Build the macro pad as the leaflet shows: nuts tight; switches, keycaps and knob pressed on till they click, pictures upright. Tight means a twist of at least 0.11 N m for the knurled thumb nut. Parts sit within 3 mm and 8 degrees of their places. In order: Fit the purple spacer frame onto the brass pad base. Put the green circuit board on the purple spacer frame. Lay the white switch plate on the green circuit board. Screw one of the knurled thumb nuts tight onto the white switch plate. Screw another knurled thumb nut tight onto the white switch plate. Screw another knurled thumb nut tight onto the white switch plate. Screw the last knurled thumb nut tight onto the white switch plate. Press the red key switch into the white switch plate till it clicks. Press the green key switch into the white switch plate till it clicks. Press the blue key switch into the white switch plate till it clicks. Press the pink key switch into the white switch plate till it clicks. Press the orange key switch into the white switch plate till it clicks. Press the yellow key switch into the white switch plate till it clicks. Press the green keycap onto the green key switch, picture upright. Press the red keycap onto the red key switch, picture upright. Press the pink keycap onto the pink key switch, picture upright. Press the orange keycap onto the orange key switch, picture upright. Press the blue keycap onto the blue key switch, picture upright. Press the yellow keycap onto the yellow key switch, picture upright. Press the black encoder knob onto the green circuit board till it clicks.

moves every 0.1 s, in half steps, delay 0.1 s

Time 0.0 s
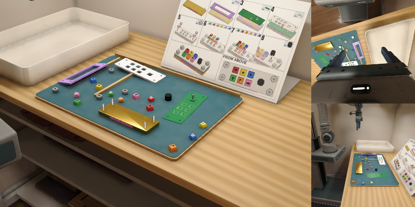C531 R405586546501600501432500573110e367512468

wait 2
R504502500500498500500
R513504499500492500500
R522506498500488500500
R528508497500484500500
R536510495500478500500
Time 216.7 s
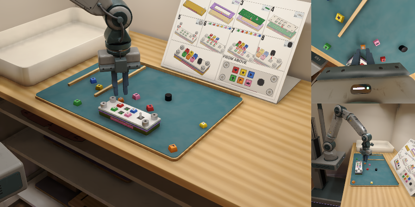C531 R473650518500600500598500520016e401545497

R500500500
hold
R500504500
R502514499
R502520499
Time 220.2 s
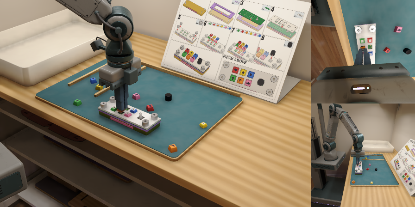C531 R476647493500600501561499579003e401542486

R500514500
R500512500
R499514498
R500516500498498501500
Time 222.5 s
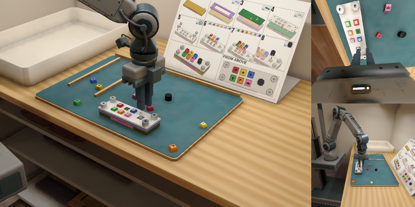C531 R494644491499600500568500573016e414549490

R618502484499520498500
R615502483501520497500
R603508486502516499500
R582518489500512500500
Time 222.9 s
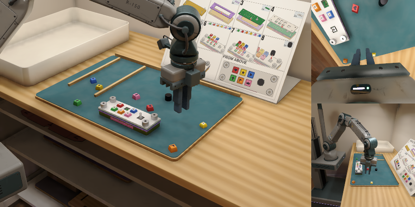C531 R518645487500600500578500562016e433562491

R554524494499508498500
R527520495
R511512498501502497500
R503508501
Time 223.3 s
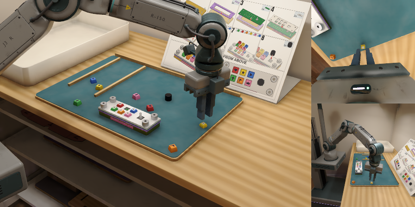C531 R530649485500600500582501557016e444573490

R503506501
hold
R500500500
hold
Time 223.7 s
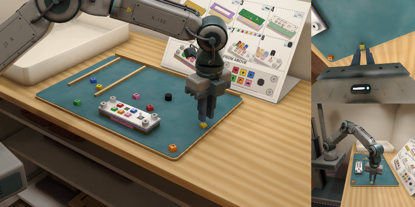C531 R530650485500600500582500557016e444574490

hold
R497508499
R495516499500502500500
R495520499
R499518498
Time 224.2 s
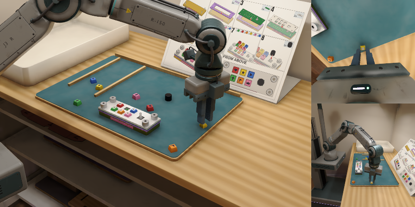C531 R530652485500600500583500557016e444573491

hold
hold
hold
R500500500500500500484
hold
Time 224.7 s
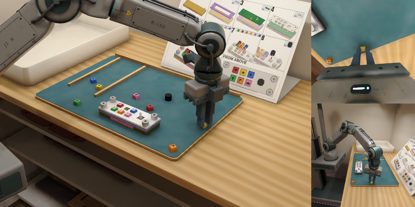C531 R530654484500600500583500556016e445574491

hold
hold
R498498501
R496488500
R489472502500498500500
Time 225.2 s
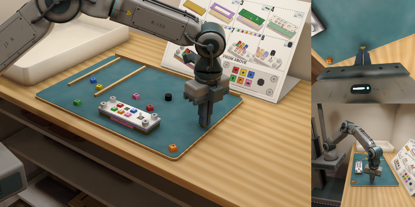C531 R530654485500600500583500556003e444574491

R466456509500492500500
R437448516500488500500
R409460523500484500500
R392478526499482503500
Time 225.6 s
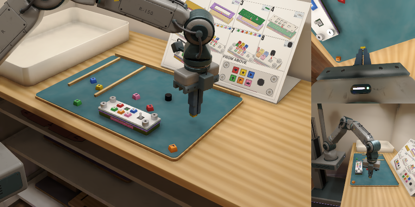C531 R521645487501600500579499561003e438566491

R384492531499478503500
R383496529501478502500
R384498528500480500500
R392500526500482500500
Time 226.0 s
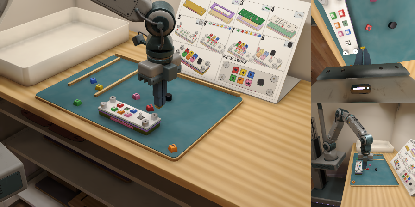C531 R498644493500600500569499572003e419552491

R409500523499484503500
R430500518499486503500
R458506511
R480512505500496500500
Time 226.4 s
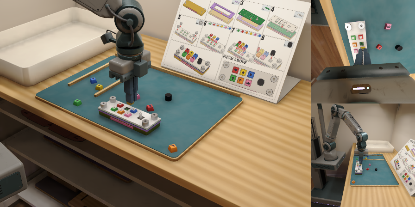C531 R481644498500600500561500579003e405544488

R496512500
hold
hold
hold
R500504500
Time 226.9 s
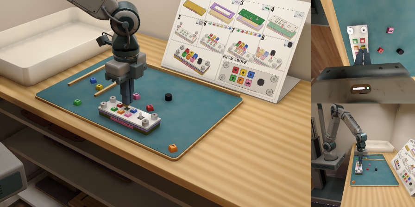C531 R479645498500600500560500580003e404544488

R500508500
R500512500
R500512500
R500514500
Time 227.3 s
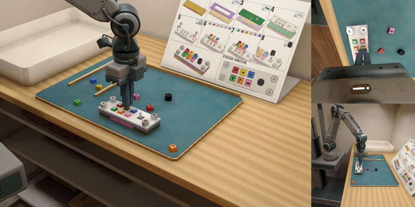C531 R479647498500600500560500580003e404544489

R500512500
R500512500
R500512500
R500516500
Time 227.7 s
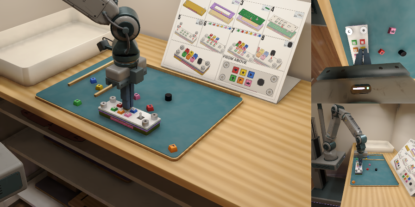C531 R479649498500600500560500580003e405544489

hold
R500510500
R500504500
R500500500
R500498500
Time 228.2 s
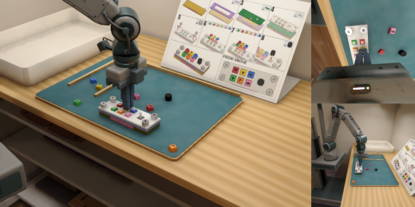C531 R479649498500600500560500580003e405545489

hold
hold
R500498500500500500513
hold
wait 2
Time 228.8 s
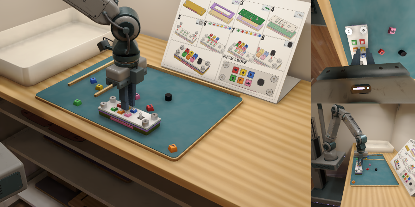C531 R479649498500600500560500580016e405545489

R500492500
R497480499
R477476509
R442486525
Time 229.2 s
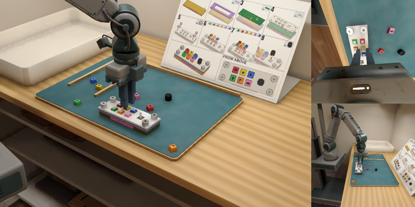C531 R479646498500600500560500580016e404544489

R410496541
R395500546
R391500548
R393500547
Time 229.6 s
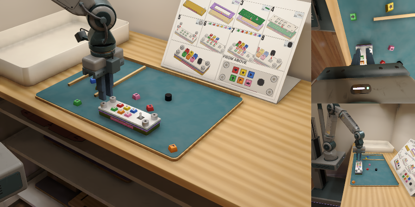C531 R461645506500600500560500580016e393540485

R406506541
R425518530
R450526522
R474522511
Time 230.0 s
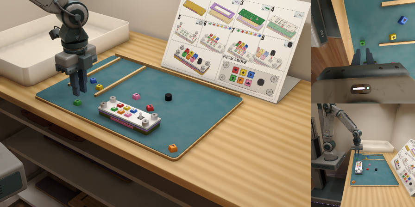C531 R444648514500600500560500580016e382537479

R491514505
R498510501
R500508500
hold
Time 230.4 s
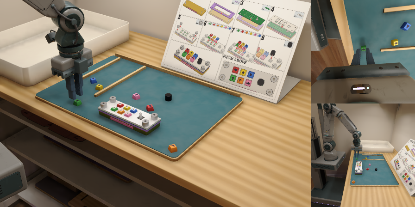C531 R441651515500600500560500580016e382538480

R500500500
hold
hold
R500500500500500500510
hold
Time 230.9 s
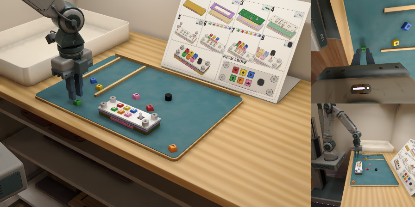C531 R441651515500600500560500580017e383538480

hold
hold
R502506499
R503520501
R504528502
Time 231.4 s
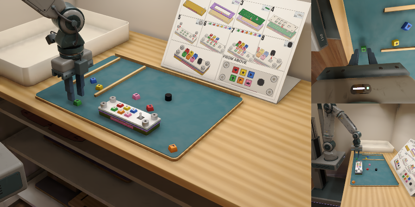C531 R442652515500600500560500580026e383538480

R502526503
R500518500
R500510500
R500506500
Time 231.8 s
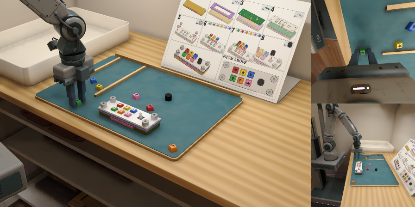C531 R442657516500600500560500580026e386538484

hold
hold
hold
R499500498500500500484
hold
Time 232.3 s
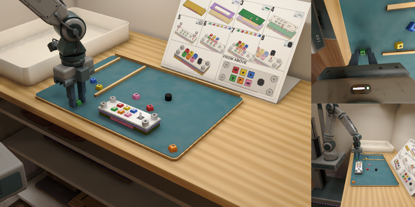C531 R442657516500600500560500580026e386539484

R500500500
hold
R502492499
R503476498
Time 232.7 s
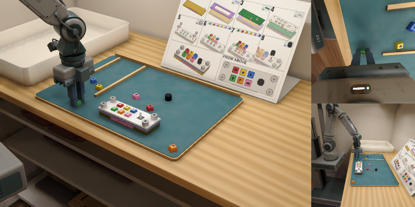C531 R442657516500600500560500580017e386539484

R521456488
R548438472
R578442454
R596462442
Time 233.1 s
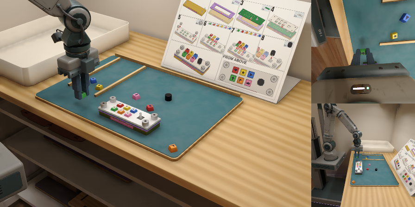C531 R448647512500600500560500580017e384538481

R597486441
R589498446
R563504461
R537508476
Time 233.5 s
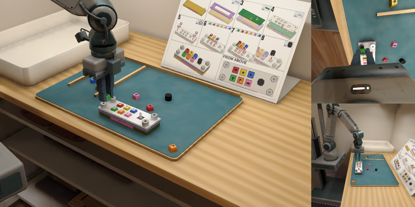C531 R467644500499600500561500580017e392540483

R516510491
R507508496
hold
hold
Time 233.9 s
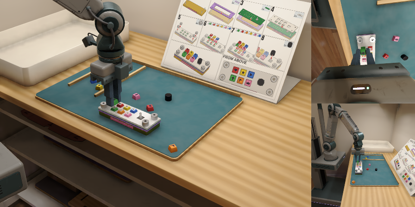C531 R470646498500600500560500580017e396541485

R500500500
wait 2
R500504500
R500508500
R500512500
R500510500
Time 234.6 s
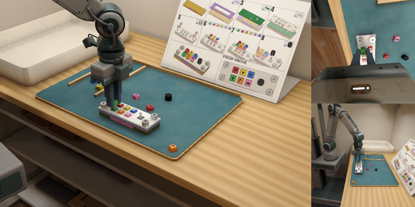C531 R470647498500600500560500580017e397541485

R500510500
R500512500
R500514500
R500514500
